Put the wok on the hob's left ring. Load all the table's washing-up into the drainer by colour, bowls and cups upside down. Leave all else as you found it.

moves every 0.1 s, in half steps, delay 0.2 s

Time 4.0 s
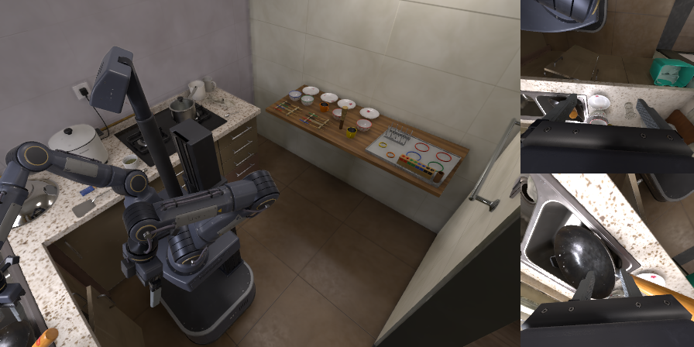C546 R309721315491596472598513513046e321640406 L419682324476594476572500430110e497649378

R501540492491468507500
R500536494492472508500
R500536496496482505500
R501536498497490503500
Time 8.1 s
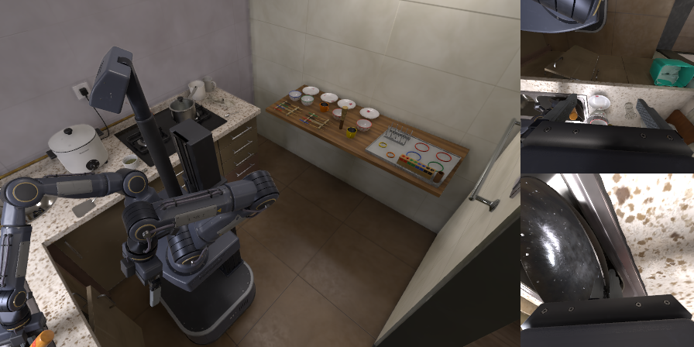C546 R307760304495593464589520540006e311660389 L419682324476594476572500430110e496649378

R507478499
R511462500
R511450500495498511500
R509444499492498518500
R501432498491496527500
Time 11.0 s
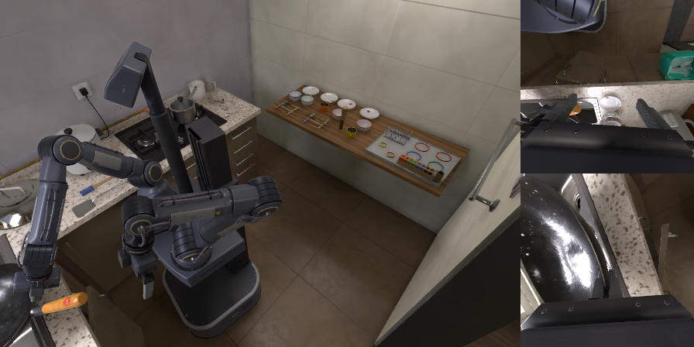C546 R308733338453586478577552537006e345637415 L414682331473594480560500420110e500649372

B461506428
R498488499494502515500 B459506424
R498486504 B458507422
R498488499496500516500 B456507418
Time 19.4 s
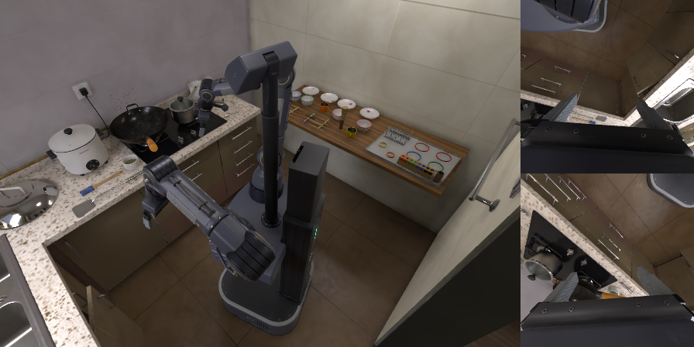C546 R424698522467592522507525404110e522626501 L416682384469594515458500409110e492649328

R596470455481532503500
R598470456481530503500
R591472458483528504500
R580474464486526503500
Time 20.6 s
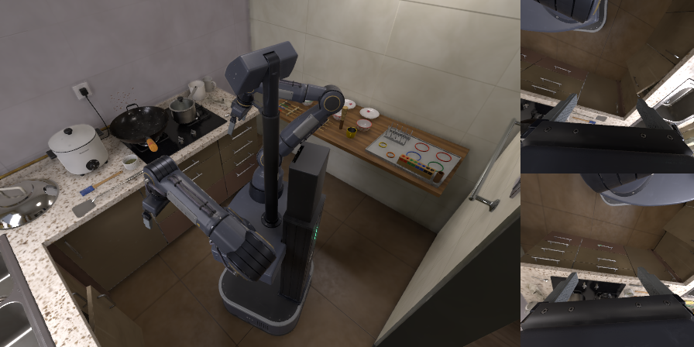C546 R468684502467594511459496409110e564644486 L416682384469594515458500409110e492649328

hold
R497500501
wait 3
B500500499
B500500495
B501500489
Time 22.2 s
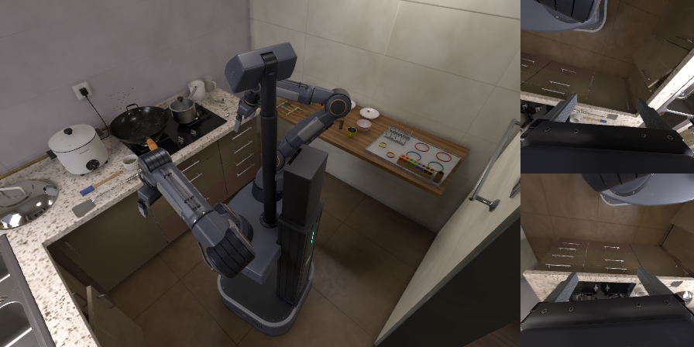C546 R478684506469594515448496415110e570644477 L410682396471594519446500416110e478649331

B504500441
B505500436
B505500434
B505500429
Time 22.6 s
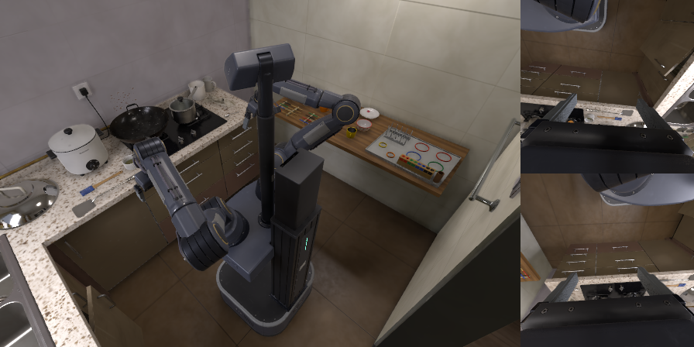C546 R489684509472594520435496424110e576644466 L405682412474594523433500426110e462649336

B505500426
B506500424
B506500419
B506500418
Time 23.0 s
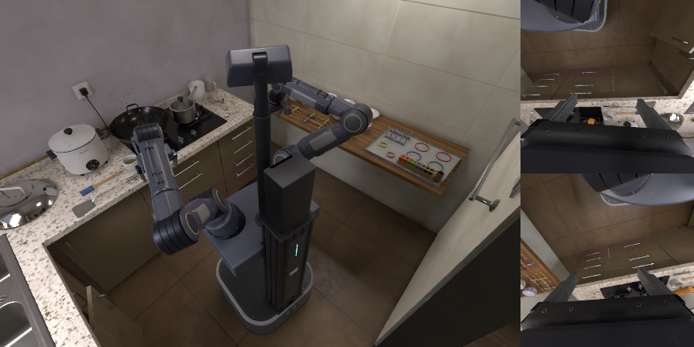C546 R505684510477594525420496439110e581644450 L403682432480594528419500441110e443649347

B506500418
B507500416
B507500415
B507500413
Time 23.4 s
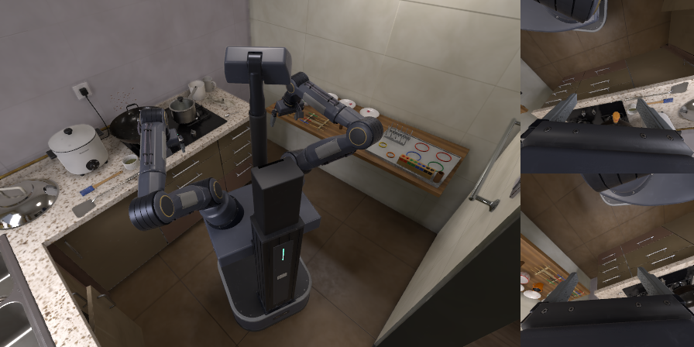C546 R524684507484594530408496461110e582644430 L405682457487594532407500463110e423649364

B506500415
B506500416
B506500414
B507500418
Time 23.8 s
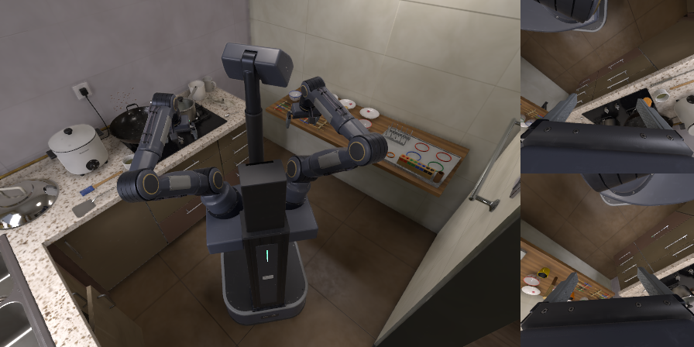C546 R542684499492594533401496486110e579644410 L414682481496594534401500488110e408649387

B507500418
R499500502 B506500419
B505499423
B506499426
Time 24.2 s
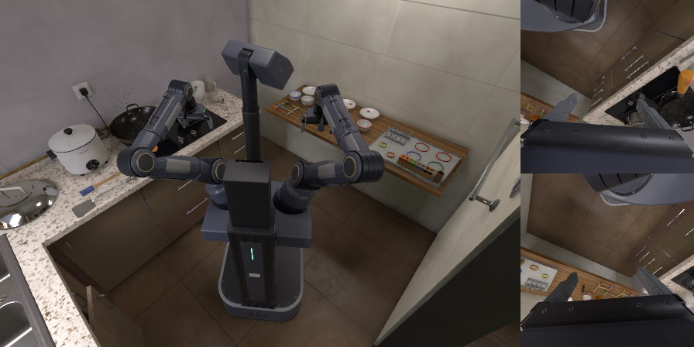C546 R557684487501594534401496511110e570644392 L429682502505594534401500514110e399649413

B506500429
B505500432
B505500435
B505500438
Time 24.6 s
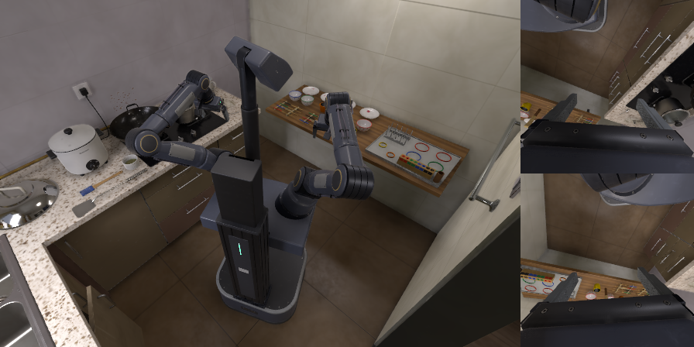C546 R568684474508594533406496534110e559644378 L447682517512594532407500536110e397649437

B504500443
B503500449
B503500452
B504500458
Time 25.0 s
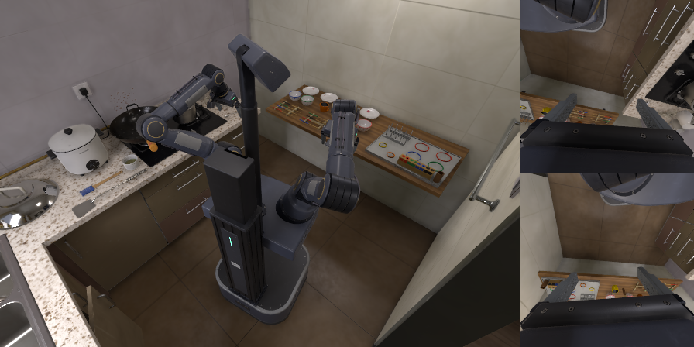C546 R574684461514594531414496550110e547644368 L463682526518594529415500552110e399649456

B503500463
B502500468
B502500474
B502500479
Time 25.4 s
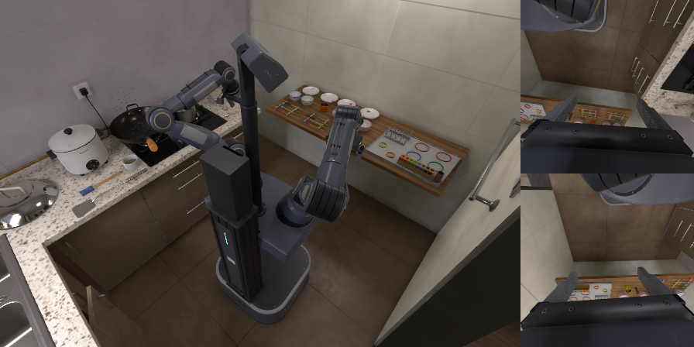C546 R577684451518594529421496561110e538644363 L475682531522594527422500563110e403649470

B501500486
B500500492
hold
hold
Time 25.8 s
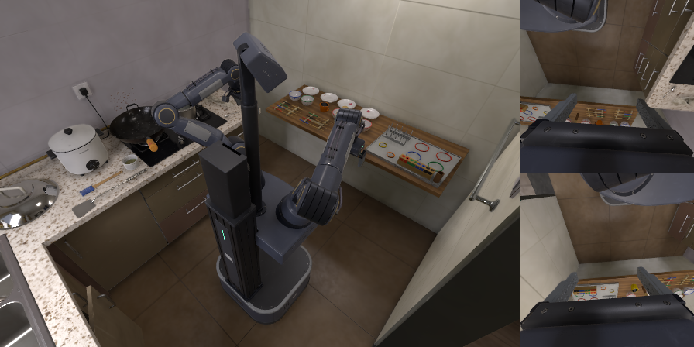C546 R578684447520594528425496566110e533644361 L482682532524594525427500568110e405649476

hold
hold
B503499500
B510497500
B520495500
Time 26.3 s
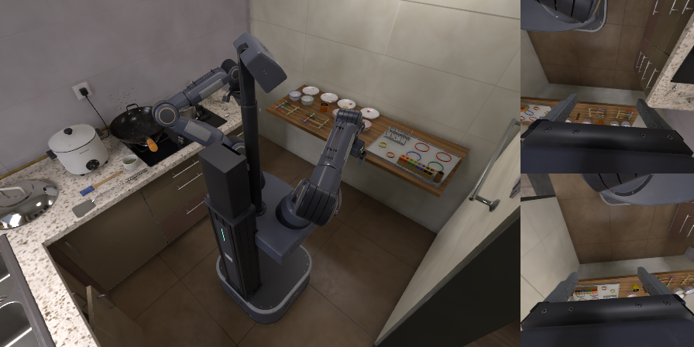C546 R578684446520594528426496567110e533644361 L482682532524594525427500568110e405649477

B530492500
B539490500
B546488500
B552486500
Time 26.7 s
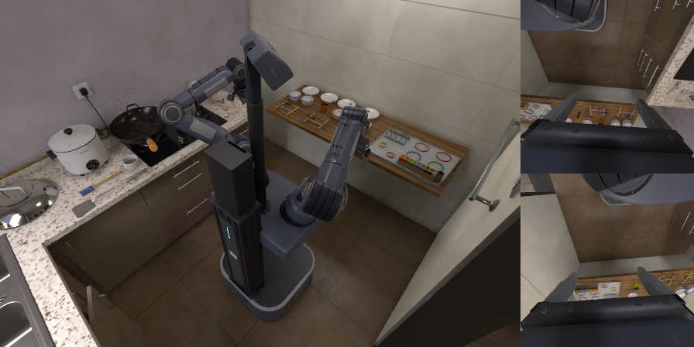C546 R584684450521594528426497567110e540643365 L488682536524594525427500568110e412649481

B557485500
B561484500
B565483500
B565483500
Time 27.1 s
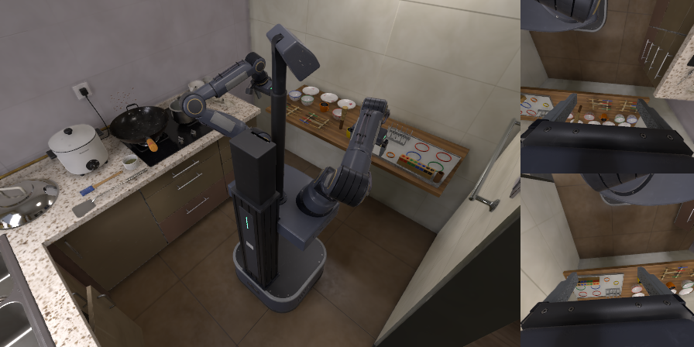C546 R604684463520594528426496567110e559644377 L508682549524594525427500568110e432649493

B566483500
B565483500
B561484500
B555485500
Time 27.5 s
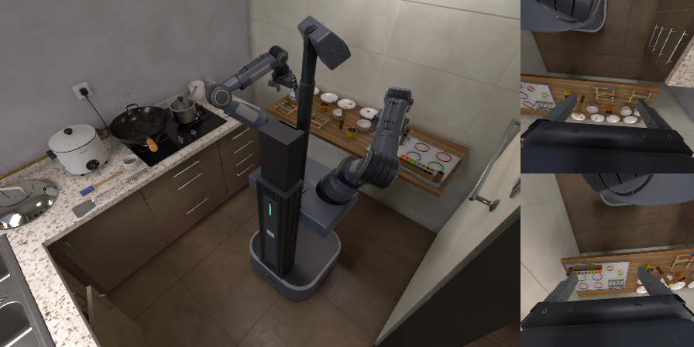C546 R629684478520594528426497567110e584644393 L533682564524594525427500568110e457649509

B551487500
B543489500
B535491500
B527493500
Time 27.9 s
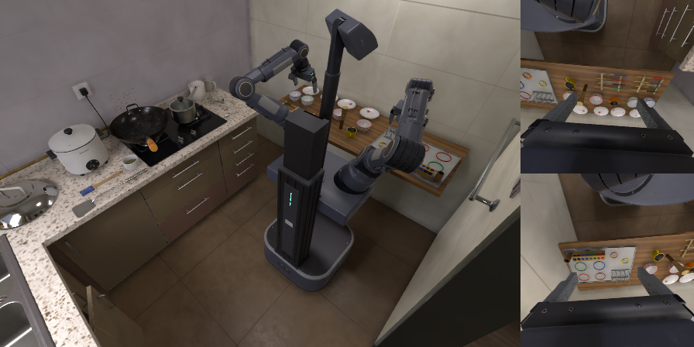C546 R651684492520594528426496567110e606644407 L556682578524594525427500568110e479649523

B518495500
hold
hold
hold
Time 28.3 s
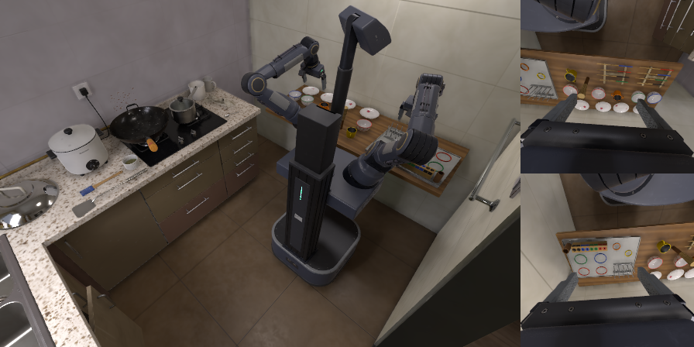C546 R662684499520594528426496567110e617644414 L566682585524594525427500568110e489649530

hold
hold
R489504526497498501460 L482500518
R474506552495494502500 L461500536
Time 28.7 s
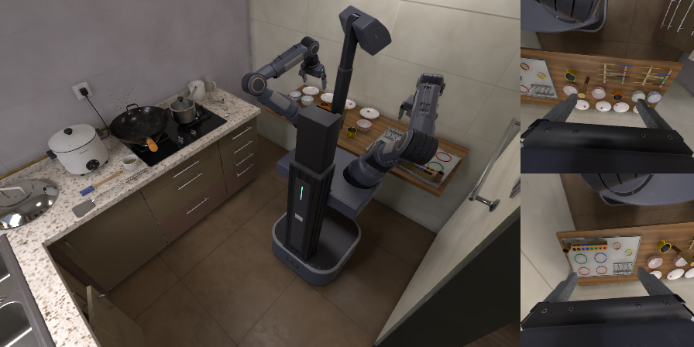C546 R662684499520594528426496567110e617644414 L566682585524594525427500568110e490649530

R461508573495492502500 L446500551
R457510584494490504500 L440500557
R454512591492490503500 L438500556
R453512593492490503500 L444500552
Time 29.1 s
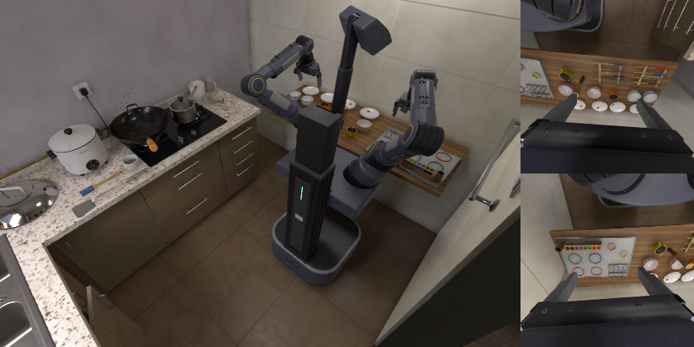C546 R657685509519595525423498564107e623638420 L559682592524594525427500568110e489650529

R451510592493488506500 L454498544e495504511
R450510594493488506500 L465498533
R452512595494490504500 L482500518
R453512593494490504500 L496500505
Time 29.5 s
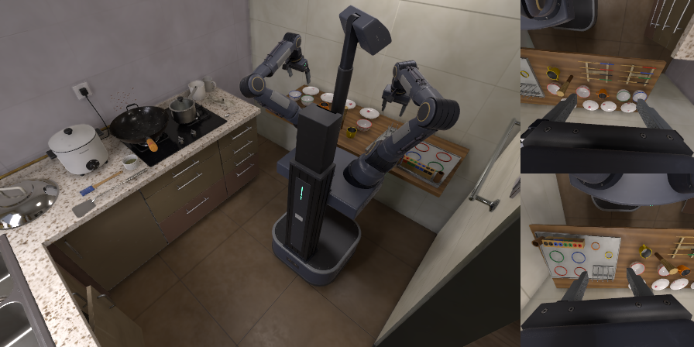C546 R647688529514597520419499558070e638628439 L547682603524594525427501568110e488651530

R454510591494488504500
R451510592492488503500
R452510590492490503500
R452512590494490504500
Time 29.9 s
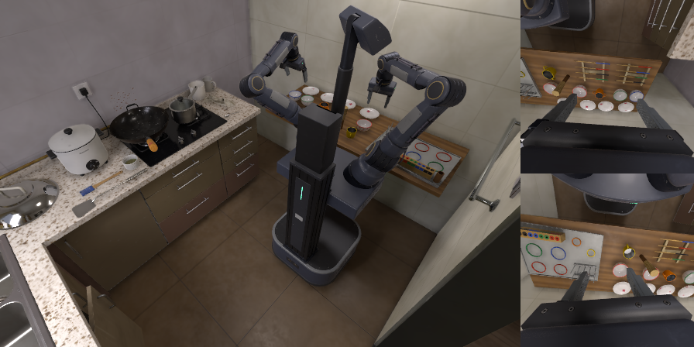C546 R636690549510598516414500551070e654626466 L545682606524594525427500568110e487652531

R454512591494490504500
R453512593494490504500
R454518591494488504500
R459526585494488504500
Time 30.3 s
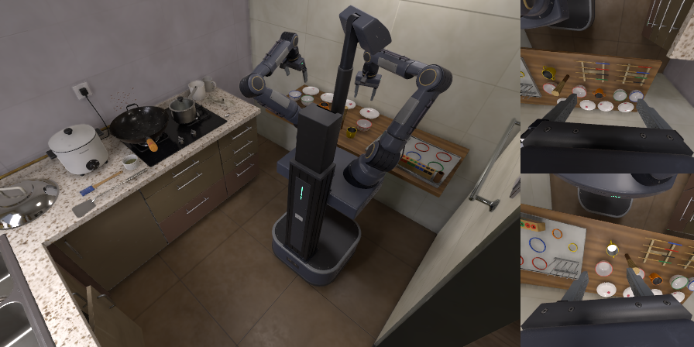C546 R626693570506599510411501545070e657630494 L545682606524594525427500568110e487651530

R467546579492490503500
R478564569492490503500
R490574550494490504500
R500576532497492503500
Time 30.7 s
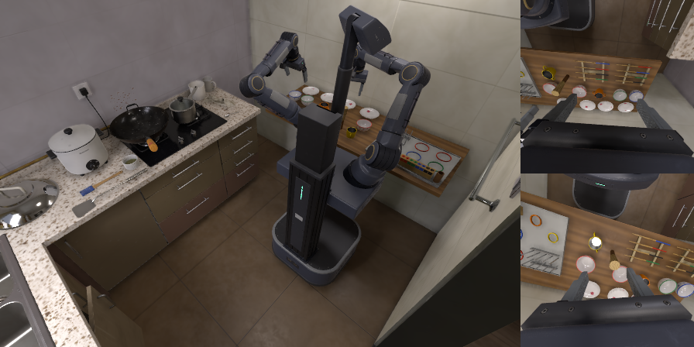C546 R617700589503600504407501537070e651640517 L544682606524594525427500568110e487651531

R506564516499494502500
R508552508499496502500
R506526502
R501508498
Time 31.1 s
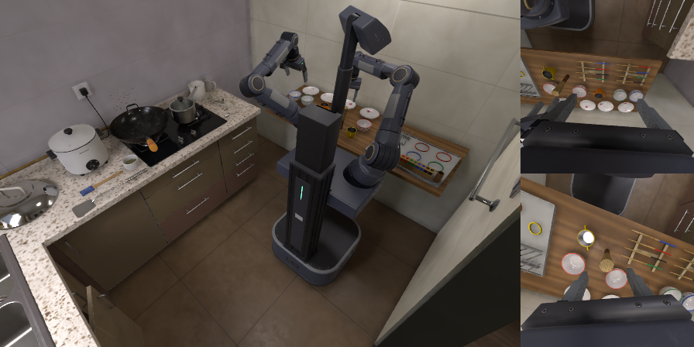C546 R616715598500600500405500531070e650648528 L545682606524594525427500568110e488651531

hold
hold
hold
hold
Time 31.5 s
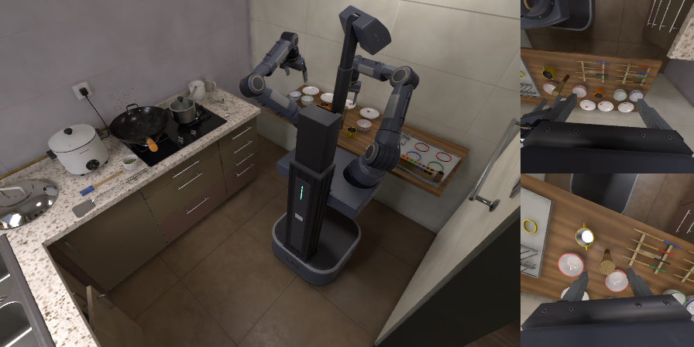C546 R616719598500600500405500531070e650649529 L545682606524594525427500568110e487651531

R500498496
hold
R500498496
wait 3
R501516498
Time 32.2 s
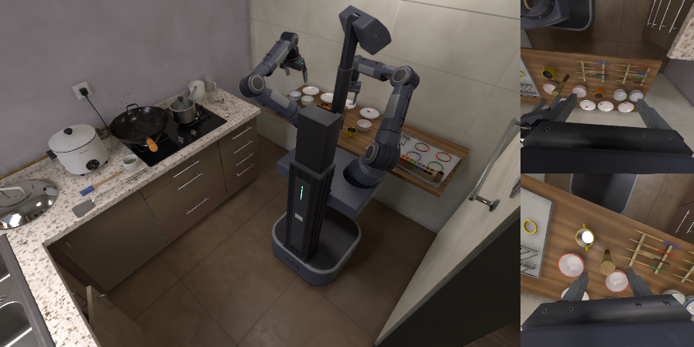C546 R616719598500600500405500531070e651649528 L545682606524594525427500568110e487651531

R500534500
R501546498e510518513
R501546498
R501540498
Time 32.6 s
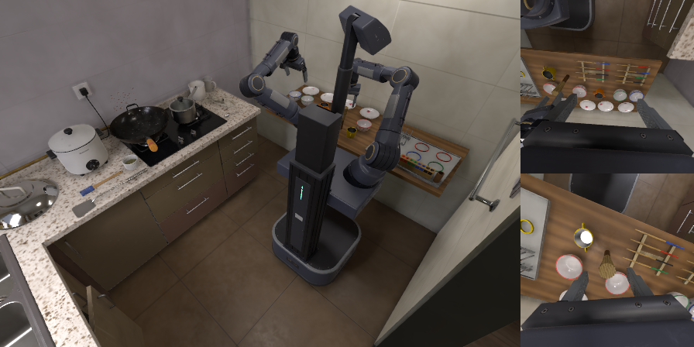C546 R616724598500600500405500531070e651650529 L545682606524594525427500568110e487651531

R499530497
R499518497
hold
hold
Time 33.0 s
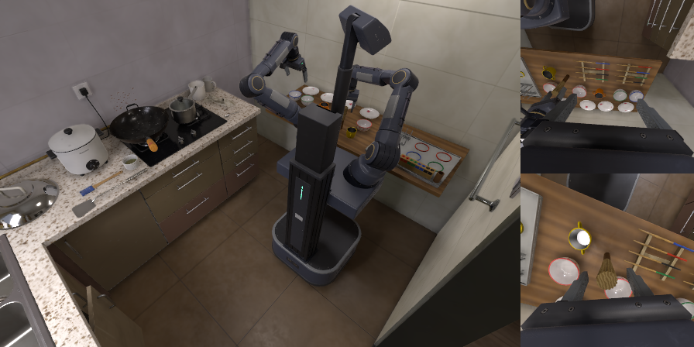C546 R616732598500600500405500531070e652653531 L545682606524594525427500568110e487651531

R501498498500500500460
R501498498500500500460
R501498498500500500460
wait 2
R500498496500500500471
hold
